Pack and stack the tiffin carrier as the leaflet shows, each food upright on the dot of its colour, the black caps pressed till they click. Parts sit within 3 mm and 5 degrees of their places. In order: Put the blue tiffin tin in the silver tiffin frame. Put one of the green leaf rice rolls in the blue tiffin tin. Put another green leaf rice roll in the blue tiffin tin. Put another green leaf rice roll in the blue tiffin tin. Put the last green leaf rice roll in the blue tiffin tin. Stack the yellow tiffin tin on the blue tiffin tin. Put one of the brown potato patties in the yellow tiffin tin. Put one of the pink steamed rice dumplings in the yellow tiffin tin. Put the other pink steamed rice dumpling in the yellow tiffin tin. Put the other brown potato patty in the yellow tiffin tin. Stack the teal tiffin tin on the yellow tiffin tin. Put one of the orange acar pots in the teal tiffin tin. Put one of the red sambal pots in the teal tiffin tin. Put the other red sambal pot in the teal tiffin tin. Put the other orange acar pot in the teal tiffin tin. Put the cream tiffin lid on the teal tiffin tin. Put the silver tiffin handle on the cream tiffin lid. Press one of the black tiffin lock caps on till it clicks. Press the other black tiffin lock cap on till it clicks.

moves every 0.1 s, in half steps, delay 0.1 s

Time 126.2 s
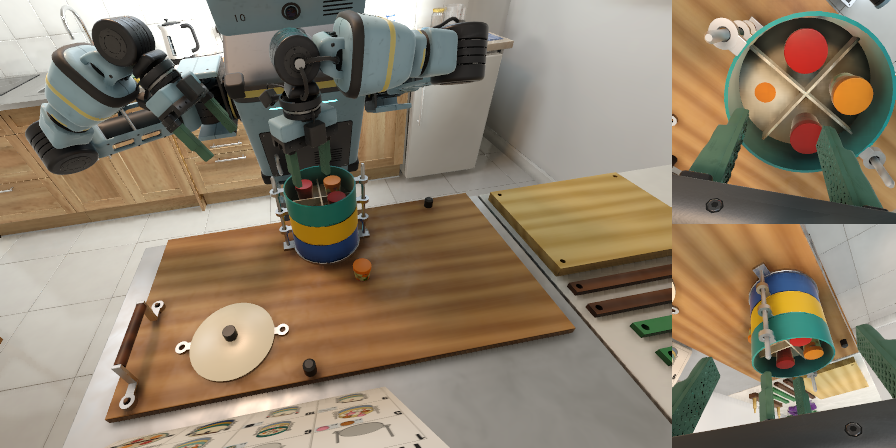C541 R437568399552585493513500599110e347568408 L482584381500600500583500556056e551540412

L550510432499558502500
L555512435499558502500
L558518442500558500500
L555534454498558499500e522524500
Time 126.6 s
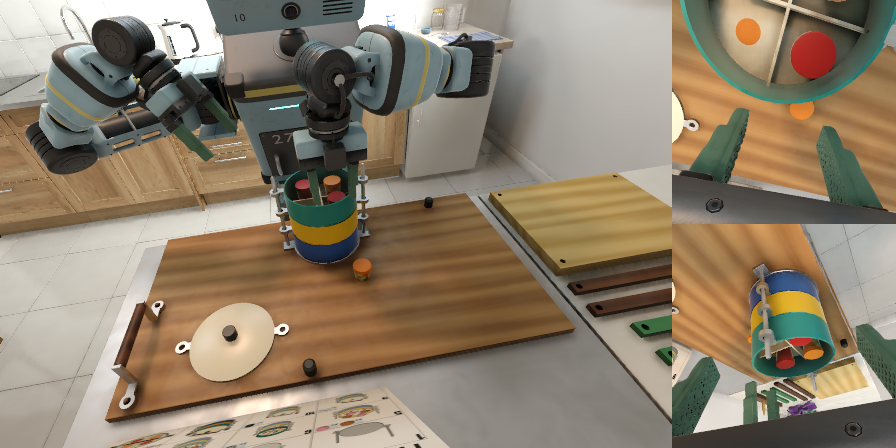C541 R437568399552585493513500599110e347568408 L494586367499600500599501517056e555546411

L547552466497556501500e528530501
L532566480499556502500e524536499
L519574488500554500500
L509570494498542499500
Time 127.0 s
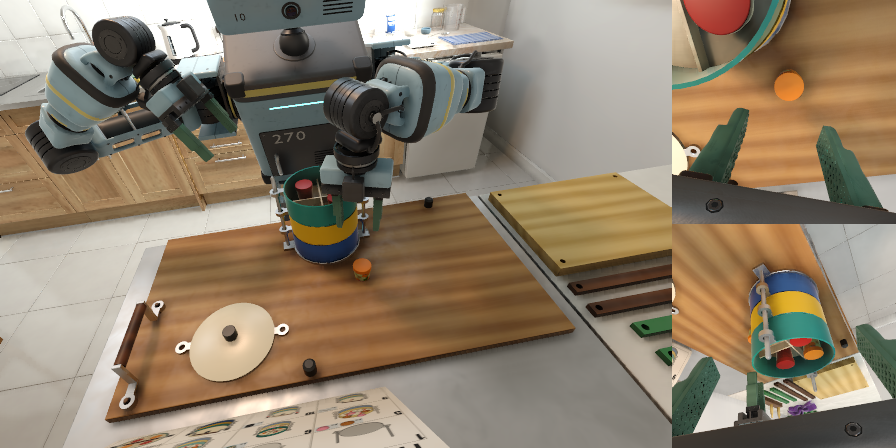C541 R437568399552585493513500599110e347568408 L503601360499600500595501470056e561555410

L502558497498528499500
L500536500500514500500
hold
hold
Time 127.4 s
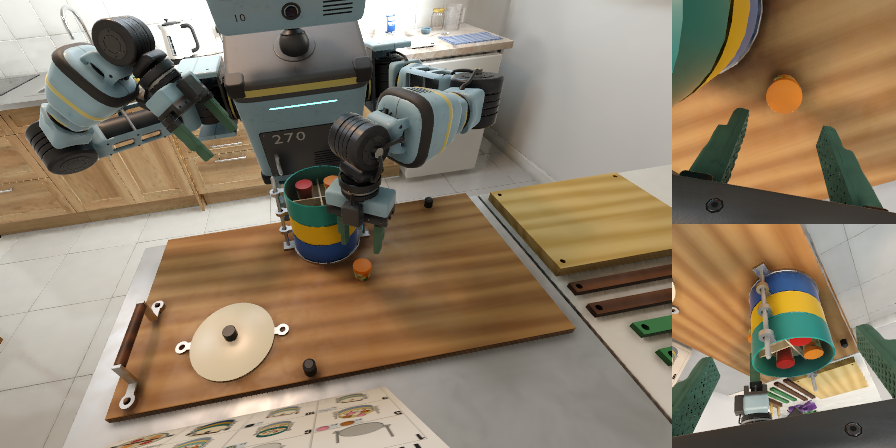C541 R437568399552585493513500599110e347568408 L504609360499600500591500457056e562560410

hold
L498522499
L498546499
L498564499
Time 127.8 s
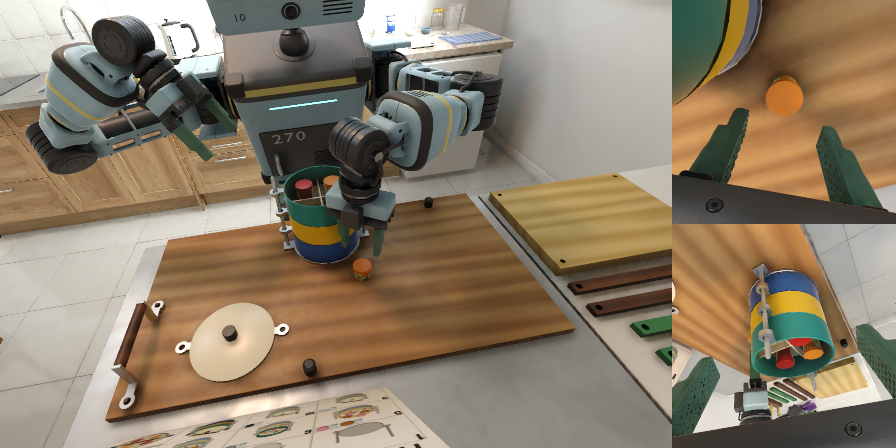C541 R437568399552585493513500599110e347568408 L503614360499600500591501458056e562563410

L498566499498498499500e499530497
L498560499e500522500
L500546500500500500500
L500524500
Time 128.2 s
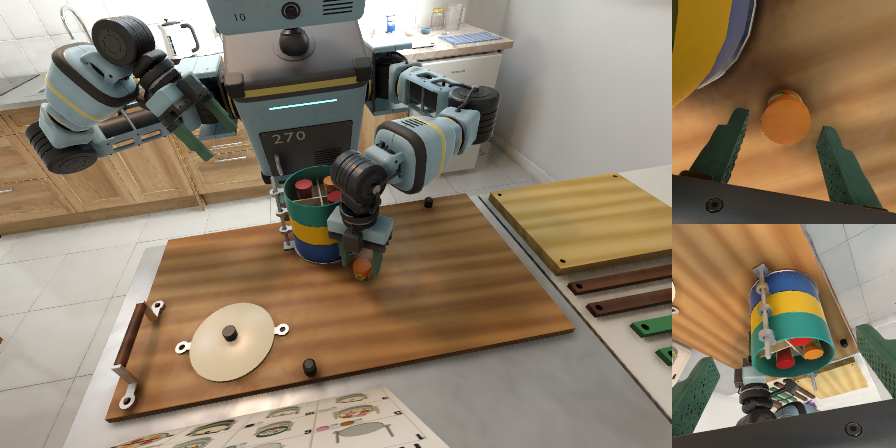C541 R437568399552585493513500599110e347568408 L503625360500600499591500458056e562567409

hold
hold
L500500500500500500479
L500500500
hold
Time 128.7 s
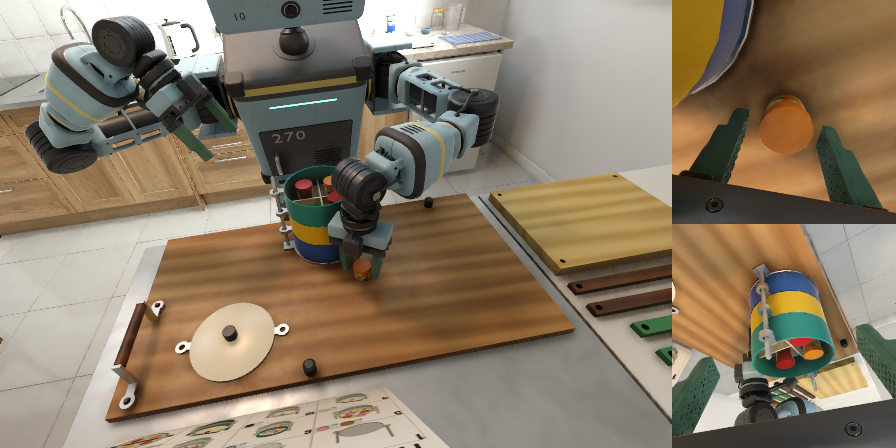C541 R437568399552585493513500599110e346568408 L503627360500600500591500458049e562569410

hold
hold
hold
L500472500500500500497
L500440500
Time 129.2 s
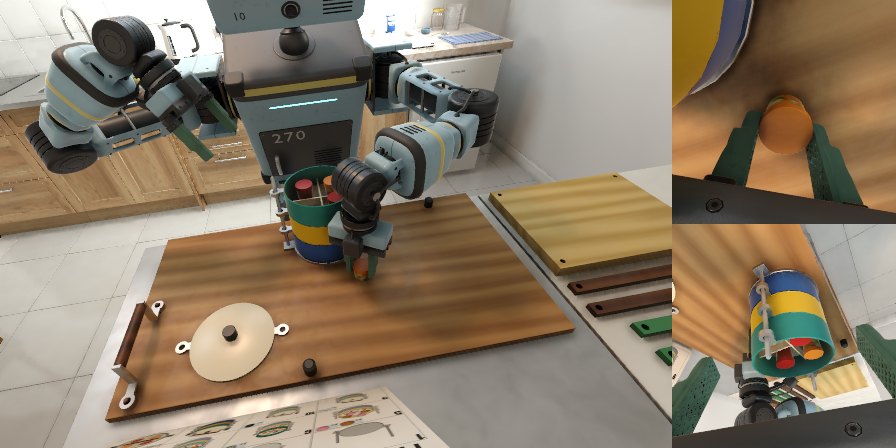C541 R437568399552585493513500599110e346568408 L503627360500600500591500458037e562568410

L502416501
L501406503
L499402502500502500500e492446502
L495402504500506500500e487446501
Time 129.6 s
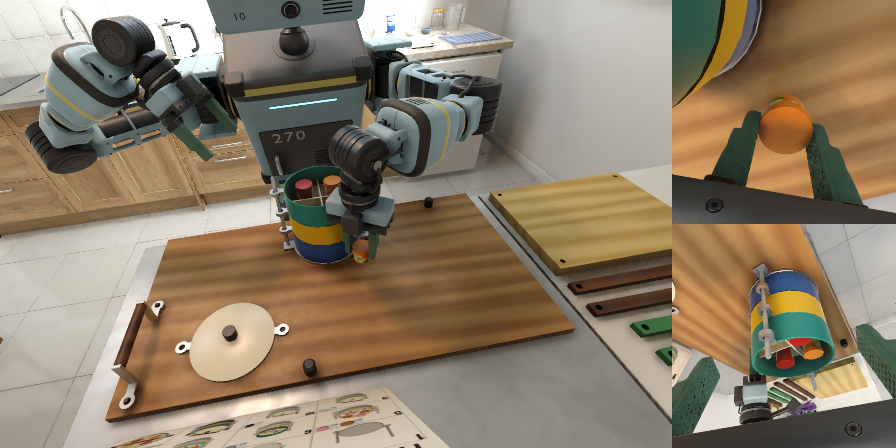C541 R437568399552585493513500599110e346568408 L503611360500600500591500458037e562561410

L487402509500508500500e483448504
L476406516500510500500e476452501
Re501502498 L458426528501512498500e469458500
L441448541501512498500e466470497
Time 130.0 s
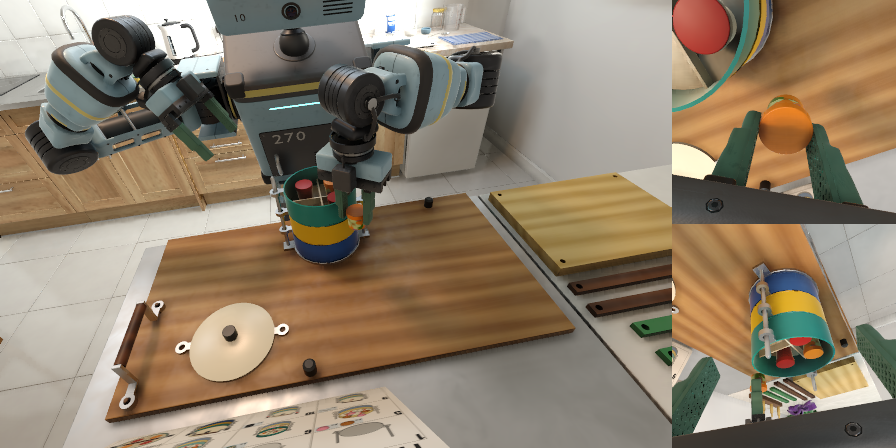C541 R437568399552585493513500599110e347567408 L500589362499600499588500453037e558550410

L431460549500512500500e463476495
L426464553500510500500e461472499
L432480552500510500500e465466504
L441490545500510500500e468464506
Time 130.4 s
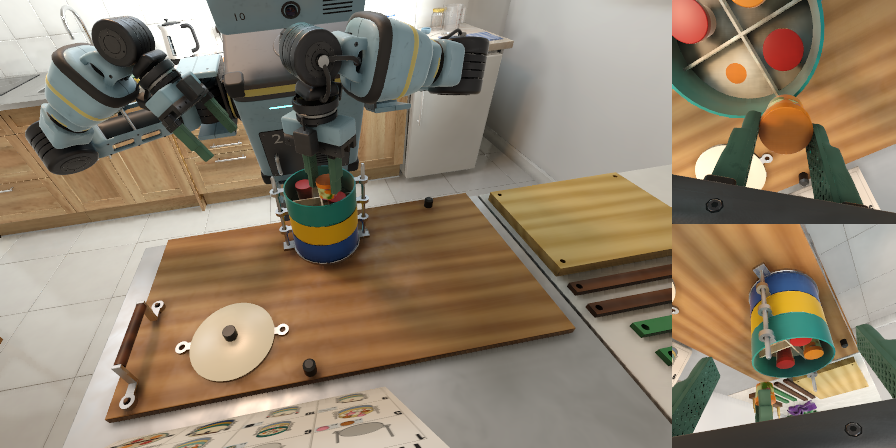C541 R437568399552585493513500599110e347568407 L484579373500600500584500445037e548541410

L461514532
L479532518500502500500
L492526505
hold
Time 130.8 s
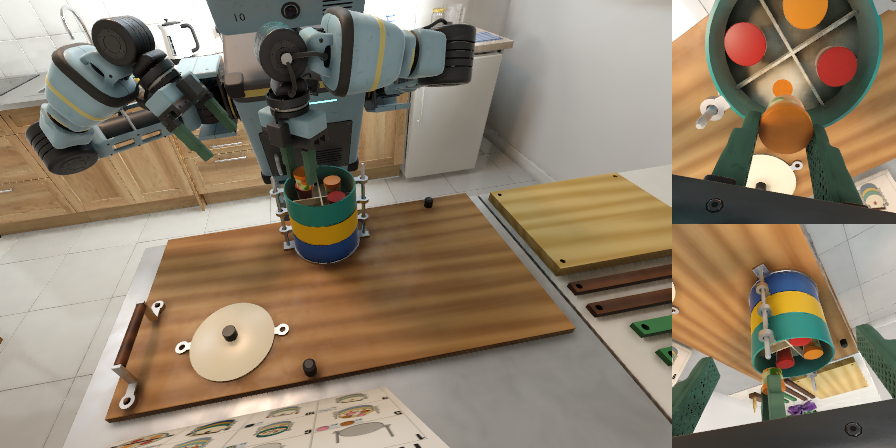C541 R437568399552585493513500599110e347568407 L477582379500600499581499442037e546540410

L500500500
hold
L500502500
L501518498
L498536499
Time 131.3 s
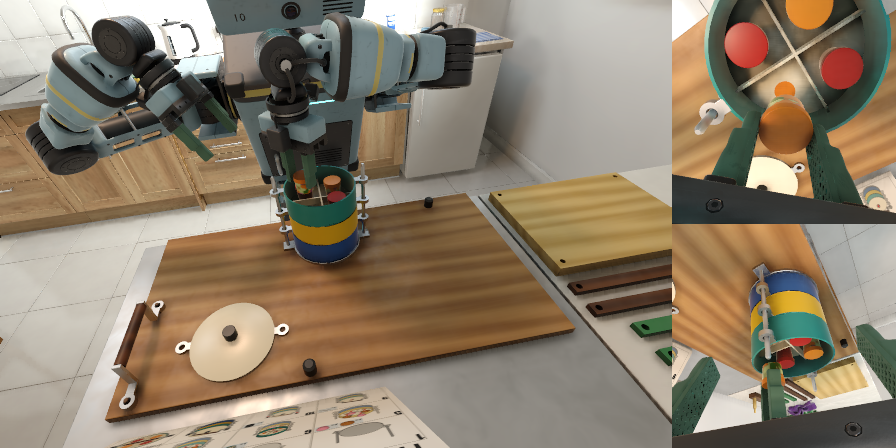C541 R437568399552585493513500599110e347568407 L476583379500600499581500442037e546542410

L498550499
L498552499
L500546500
L500534500
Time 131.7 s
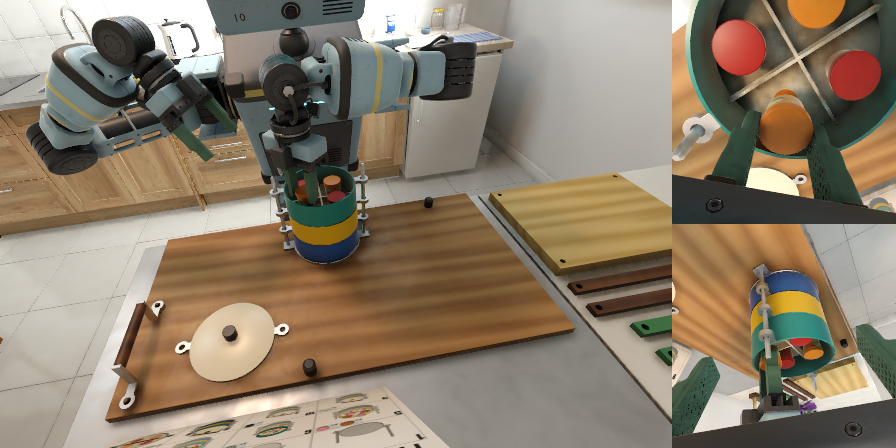C541 R437568399552585493513500599110e347568407 L476594379500600500581500442037e547548408

L500520500e501506498
L500510500500500500505e502498501
hold
hold
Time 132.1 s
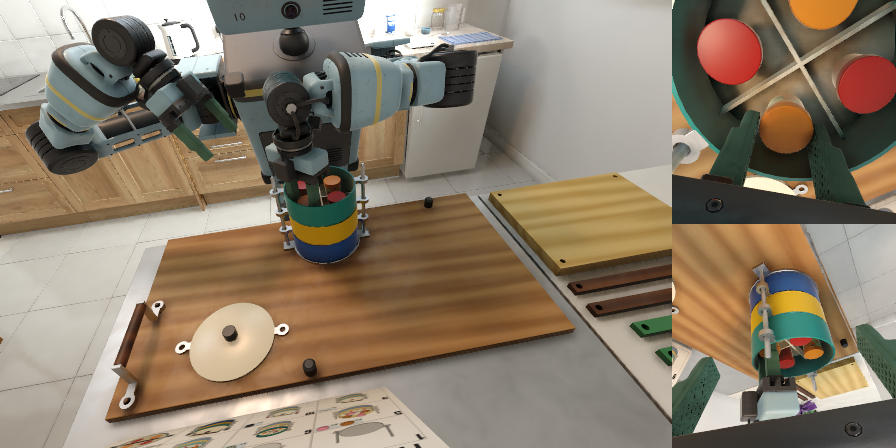C541 R437568399552585493513500599110e347568407 L476598379500600499581500442042e547548408

hold
hold
R503518473501506503500 L503476502
R505538444501512506460e518530483 L509452508499502502500
